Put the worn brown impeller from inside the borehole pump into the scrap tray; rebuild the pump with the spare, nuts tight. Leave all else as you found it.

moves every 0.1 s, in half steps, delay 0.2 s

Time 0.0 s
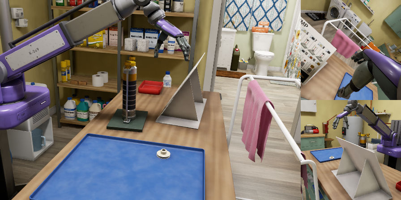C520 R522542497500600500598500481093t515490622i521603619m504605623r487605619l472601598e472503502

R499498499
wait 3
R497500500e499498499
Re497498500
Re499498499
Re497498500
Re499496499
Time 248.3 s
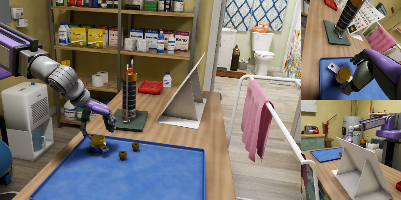C520 R459603459500600500582500557072t515504622i521591622m504591623r488591619l472591604e417546452

R500556500
R500560500
R500550500
R499536499
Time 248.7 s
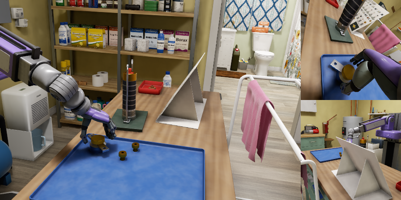C520 R459613460500600500582500557072t515504622i521591622m504591623r488591619l472591604e417555452

R499518499
hold
hold
Rt500502500i500498500m500498500r500497500l500499501
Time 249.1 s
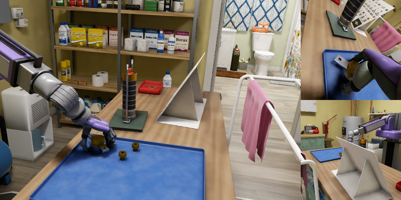C520 R459618460500600500582500557072t515504622i521591622m504591623r488591619l472591604e417559451

Rt500505500i500495501m500495500r500494500l500496502
Rt500509500i500492501m500492500r500491500l501493502
Rt500511500i500490500m500490500r500489500l501491503
Rt500509500i500490500m500489500r500489500l501490502
Rt500507500i500492500m500495500r500495500l500492502
Rt500501500i500499500m500499500l500497501
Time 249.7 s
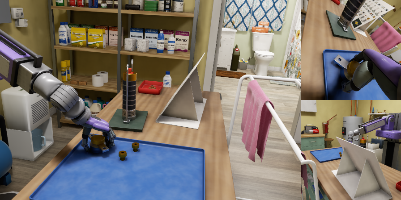C520 R459618460500600500582500557054t515512622i521582623m504582623r488580619l473583606e417559452

Rt501515498i500493500m500495499
Rt502530492i499485498m500491497
Rt503534490i499481498m500489497
Rt502534489i499477496m501486497r500499500
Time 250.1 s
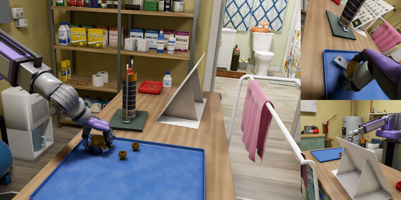C520 R459618460500600500582500557049t516516622i521580623m503580623r488577619l472578607e417559452

R500500500t503536488m501483497r500496500l500497501
Ri499476496r500494500l500495501
Rt502536488
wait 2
R499478499
R500454500
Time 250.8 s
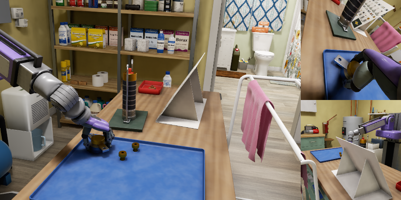C520 R459618460500600500582500557049t516515622i521579623m504579623r488572619l472573608e417559452

R501424501
R504402504500502500500
R517390514500508500500
R530392523500514500500
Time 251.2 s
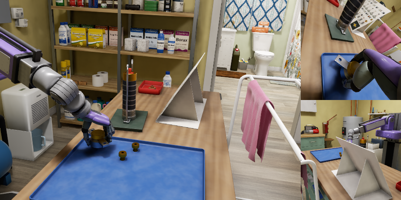C520 R459608460500600500582500557049t515515622i521579623m504579623r488572619l472573608e417548452

R540396536501520499500
R545398543501524499500
R545398549501524499500i500478496r500495499
R541400550500524500500
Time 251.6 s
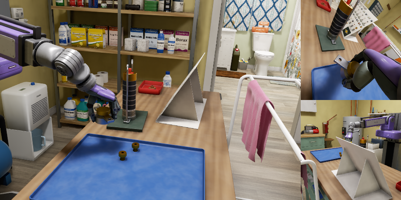C520 R466586465500600500588500548049t515515622i521579623m504579623r488572619l472573608e421531460

R535400553500524500500
R531396557500524497500
R525398560500524497500
R521400565501524499500t502535488i498479497m500485496r500498500
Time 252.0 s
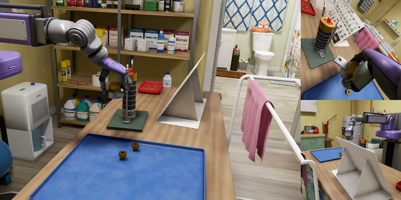C520 R473569475499600500594501534049t515515622i522579623m504579623r487570619l472573608e425519469

R519416576500526500500
R516434590500526500500
R515464606501526499500m501485496r501499500
R511486613501524499500
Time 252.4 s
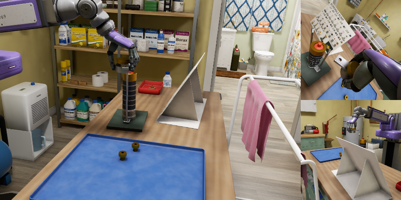C520 R479548490499600499599501514049t516515622i521579623m503579623r487570619l472573608e428501488

R508498613501524499500
R504500606501522499500
R499498582501518499500
R497496555501512499500
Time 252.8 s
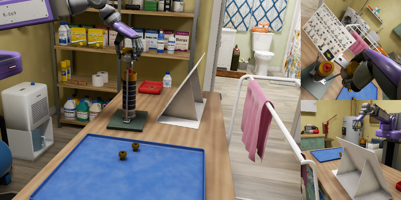C520 R481546511500600500600500499049t516515622i521579623m504579623r488571619l472573608e429501505

R498496526
R497496509500502500500
hold
hold
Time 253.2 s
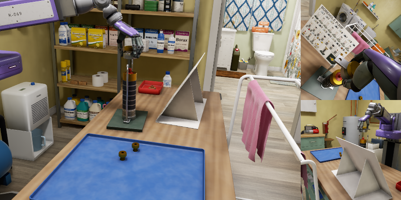C520 R482547524500600500599500489049t516515622i521579623m504579623r488571619l472573608e429501518

Rt500535488
hold
hold
R497494497
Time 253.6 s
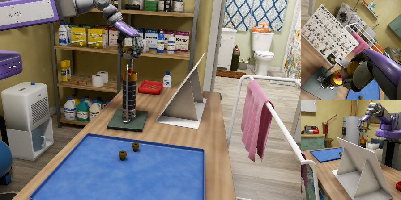C520 R482547524500600500599500489049t515515622i521579623m504579623r488571619l472573608e429501518

hold
hold
R497512497
R499528499
R499538499
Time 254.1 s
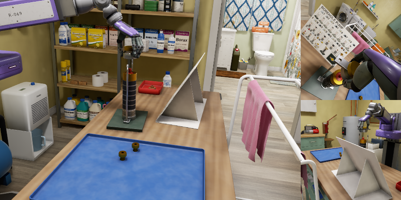C520 R482547523500600500599500489049t514515622i521579623m504580623r488571620l472573608e429502518

R500534500t502534489m501484496r500497499
R499528499
R499522499
R497524497
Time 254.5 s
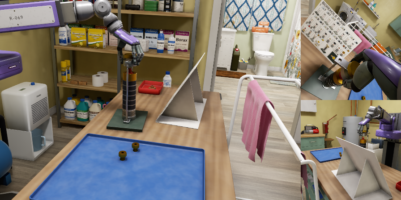C520 R482556524500600500599500489049t514515622i521579623m504580623r487571619l472573608e429508518

R497526497
R497524500
R497520500
Rt503533489i499480497
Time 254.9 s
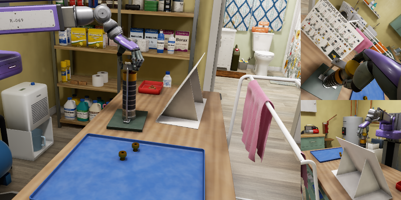C520 R482560523501600499599499489049t514515622i521579623m504579623r487571619l472573608e429512518

R500516500501500501500t504534489m501485497r501496499
Rt504535488i500479497
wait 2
R497502500503502500500
R497492497506504500500
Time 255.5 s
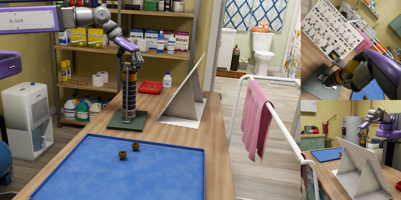C520 R482561523501600499599499489048t516515622i522578623m504579623r487571619l472573608e429513518

R497488497510504498500
R497486497513502498500
R497484497513500498500t503533489i498481497r500497500
R497482497513500498500t503531491i498483498m500486497
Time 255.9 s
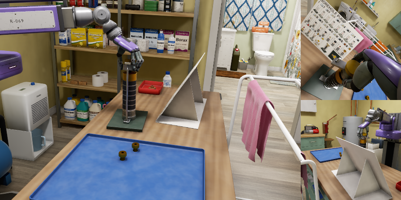C520 R482560523501600505599499487049t515515622i523578623m504579624r487571619l472573608e428513516

R497482497513500498500t503529492i498484498m501487497
R497482497513500498500t502527492i499485498
R497484497t502526493m501488497r501496499
Rt501525493i499486498
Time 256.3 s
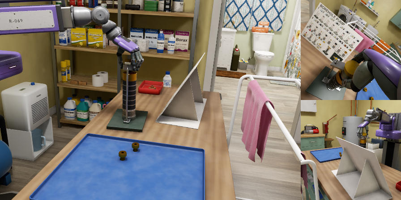C520 R482559523502599513599500487049t516515622i522578623m503579624r487571619l472573608e428512513

R496488499501500499500t501527492i499485498
Rt501529492m501487497
Rt501531491i499483498r501496499
R496494499t500516497i499491499m501493499r501498500
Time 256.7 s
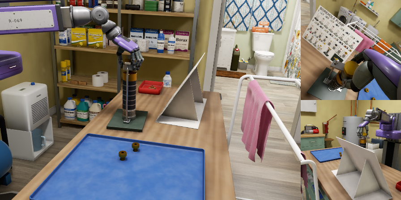C520 R482559523503599515599499487049t517515622i522578623m503579624r487571619l472573608e427512512

R497496497t500499500i499500500m499500500r500499500
R497496497503500500500i500501500m500501500r500501500l500501500
R497498497t500499500
Ri500501500m500501500r500501500l500502500
R497500497503500500500t500499500m500501500r500501500l500502500
Rt500495499i500504500m500505499r500506500l500506499
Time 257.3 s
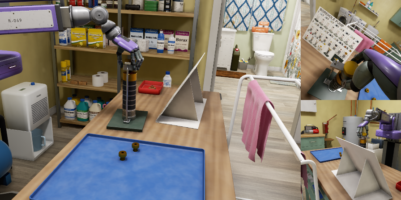C520 R482558523503599516599499487053t517513623i522580623m503581624r487573619l472574608e427512512

Rt499493499i500508500m501507499r500514500l500510498
R497494500497500500500i499510499m501507499r501515500l500512497
R499486504492500500500i499505500m501503500r501510500
R500476508484500502500t499500500i499500500l500505498
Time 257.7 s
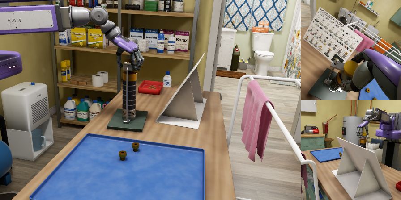C520 R482559523503599517599499487064t516507622i522586623m503587623r487582620l472582606e427512512

R500470511480498503500m500499500
R502470513477498503500
R502472516476498502500
R502474524475498503500
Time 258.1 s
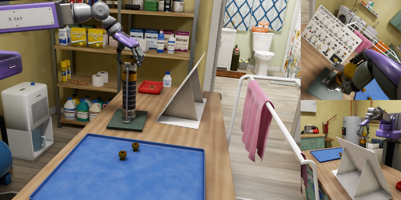C520 R482554525502600506599499488067t515506622i521588623m504589623r488589620l472589604e429507518

R501480540470498505500
R503486552468498505500
R504486559465498505500
R504488551469498503500
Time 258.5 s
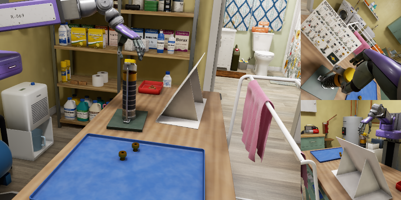C520 R482550531499599486599500489066t515507622i521588623m504588623r488589620l472589604e432504532

R501490537477498503500
R499494521487498502500
hold
R499498501
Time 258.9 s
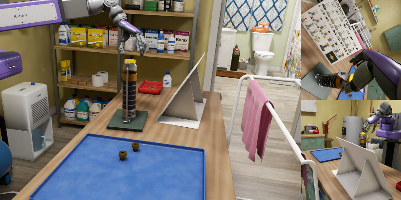C520 R483548540497594467600500490066t515507622i521588623m504588623r488589620l472589604e434503545

R499498499500500500500
hold
hold
Rt500499501i501502500m500501500r500499500
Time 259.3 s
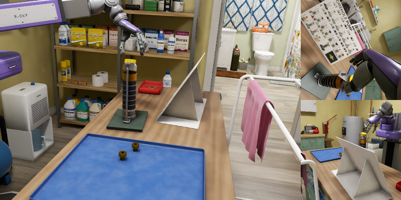C520 R483548541497594466600500490066t515507622i521588623m504588623r488589620l472589604e434503546

Rt500494501i501507499m501505501r500486499l500495501
Rt500488500i502512497m501511500r500467490l503473501
Rt500486500i502513497m502514500r502450470l507454487
Rt500489499i502509497m502512499r504458463l508455473
Rr503476469l505470469
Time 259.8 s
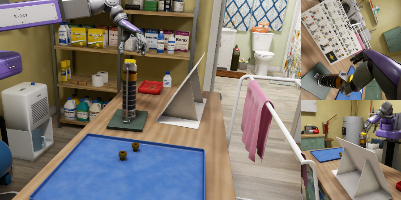C520 R483548541497594466600500490083t515498622i522597621m505596623r488565615l474573607e434503546

Rl503489480
Rt500499500m500501500r500499495l502496492
R497500497t500503500i500498500m500498500r500499498l502498494
R497512492t500506500i500495501m500494500
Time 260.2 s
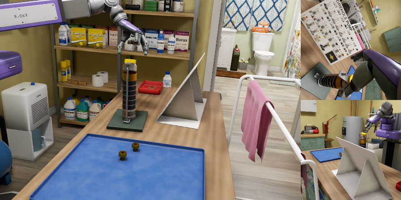C520 R483548541497594466600500490093t515490622i524603619m507605623r491532579l480534576e434503546

R498526487t500510500i500493502m500491500
R498536484t500511500i500492503m500489500
R497536483t500511500i500490503m500489500
R497530483t500511500i500489502m500489500
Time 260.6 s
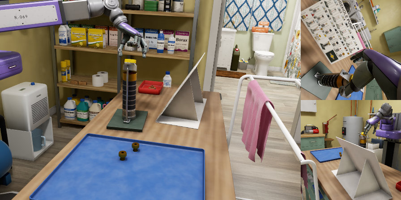C520 R483552539497594466600500490082t515500622i524596621m506596623r491531578l481532571e434507544

R498524487t500510500m500489500
R498520490t500508500i500492500m500489500
R497518492t500506500i500492500m500488500
R498510493t500505500i500490500m500488500
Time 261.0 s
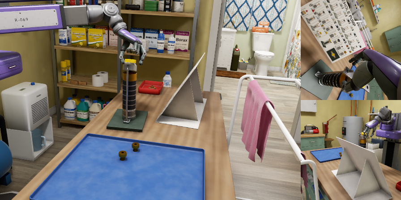C520 R483558536497594466600500490057t515512622i524585623m506582623r491531578l481532571e433512542

Rt500505500i500489500m500495500
R499498499t500506500i500494500m500496500
Rt500507500i500496500m500498500
Rt500499500m500499500
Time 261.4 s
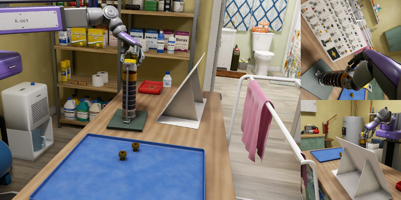C520 R483560536497594466600500490039t515518622i524573623m506573623r491531578l481532571e433513542

Rt500506498i499491499m500493499r500500498l501500498
Rt500501500i500496500m500498500r500500499l501500500
Rt500505500i500495500m500495500
Rt500506501i501497501m500496501
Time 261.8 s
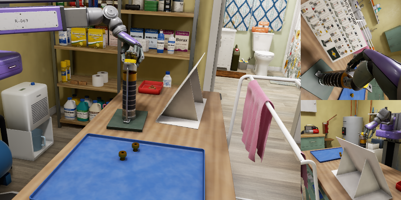C520 R483560536497594466600500490029t515523621i523567623m506567622r491531578l481532570e433513542

Rt500509500i500495499
Rt500505499m500497499
Rt501517493i498489497m499490495r500499497l501500497
Rt503530485i497482494m499483491r500499496l502499496
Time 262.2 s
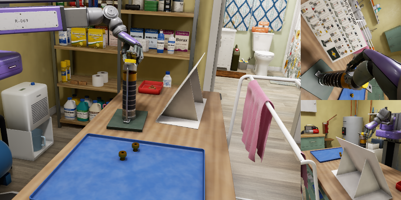C520 R483560536497594466600500490021t516529622i524565623m507565624r491531578l482532571e433513542

Rt504534482i497479493m499481490r500499496
Rt505534482i497478493m499480490r500499496l502500496
Rt505534482i497477493r500499496l502500496
Rm498480491r500499496
Rr500499496l501499496
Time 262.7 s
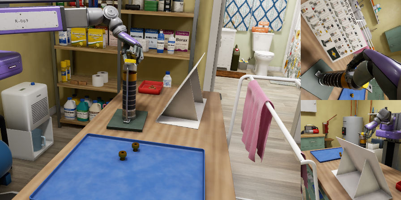C520 R483560536497594466600500490018t515531621i523564623m507564622r492530574l483531565e433513542

Rt504533483i499478493m499481491r500499496l500499496
R497496497t504530485i499480494m500482492r500499496
R497494497504504498500t504528487i499481495m499484493r500499496l500500498
R499492499507504498500t503526488i498483495m498485493r500500496l501501498
